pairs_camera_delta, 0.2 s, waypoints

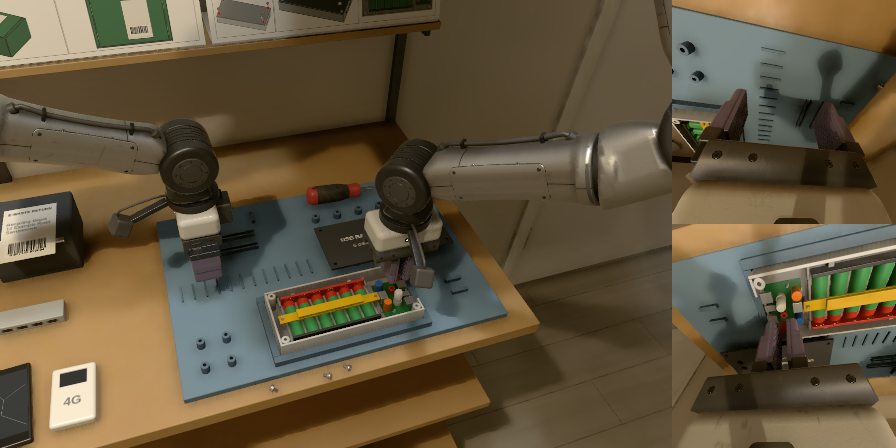R 88 64 818, -4 72 69, -95 19 -26, 10. L -198 38 825, -4 72 70, -32 -67 67, 82. Base. Camera 688, 4 -72 -69

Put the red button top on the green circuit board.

R: position x=-1 y=+4 z=+5 grip=-10 | base forward=+0 left=+0 turn_left=+0.0
